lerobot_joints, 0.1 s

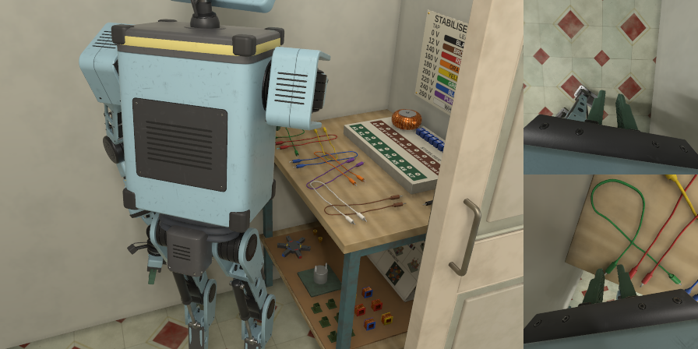R joints 78 -6 -77 39 -116 83 -124, 553 4 873, 0 -1 -100, -19 -98 1, 24. L joints 31 25 -123 62 29 -41 33, 34 288 473, -15 21 -97, 88 47 -4, 20. Torso joints 509. Base. Camera -1054 -537 1682, 80 30 -52, 34 -94 -2
{"right_j1.pos": 77.9, "right_j2.pos": -6.2, "right_j3.pos": -77.4, "right_j4.pos": 39.2, "right_j5.pos": -115.5, "right_j6.pos": 82.8, "right_j7.pos": -124.3, "right_grip.pos": 22, "left_j1.pos": 30.8, "left_j2.pos": 24.8, "left_j3.pos": -123.2, "left_j4.pos": 62.3, "left_j5.pos": 29.3, "left_j6.pos": -40.7, "left_j7.pos": 33.1, "left_grip.pos": 18, "t1.pos": 508.6, "forward.pos": 0.0, "left.pos": 0.0, "turn_left.pos": 0.0}

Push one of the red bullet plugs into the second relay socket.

{"right_j1.pos": 77.6, "right_j2.pos": -4.6, "right_j3.pos": -76.6, "right_j4.pos": 41.4, "right_j5.pos": -114.4, "right_j6.pos": 84.3, "right_j7.pos": -122.7, "right_grip.pos": 31, "left_j1.pos": 30.8, "left_j2.pos": 24.8, "left_j3.pos": -123.2, "left_j4.pos": 62.3, "left_j5.pos": 29.4, "left_j6.pos": -40.8, "left_j7.pos": 33.1, "left_grip.pos": 18, "t1.pos": 508.7, "forward.pos": 0.0, "left.pos": 0.0, "turn_left.pos": 0.0}
